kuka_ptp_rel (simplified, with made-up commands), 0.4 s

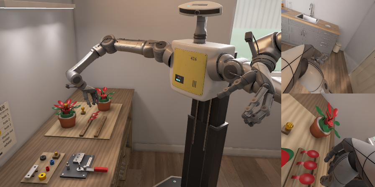R joints 62 83 -98 73 -74 91 -36, 420 -565 161, -8 31 -95, -89 -45 -7, 22, tips 14 25 134, 25 79 136, 6 48 125, -11 70 131. L joints 1 75 49 130 -113 100 -72, 457 451 547, 68 -37 -63, -37 -92 13, 104, tips 9 10 133, 25 -112 135, 6 -113 135, -11 -113 131. Torso joints 826. Base. Camera 986 729 785, -56 -74 -37, -80 60 2

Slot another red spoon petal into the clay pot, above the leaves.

R: PTP_REL {A1 0.54, A2 -4.30, A3 -1.50, A4 2.40, A5 -9.05, A6 -4.07, A7 -6.36}
R: GRIP(22.5)
L: PTP_REL {A1 -0.51, A2 -0.73, A3 0.00, A4 0.51, A5 -0.52, A6 -0.24, A7 -0.14}
SET_torso({t1 5.4})
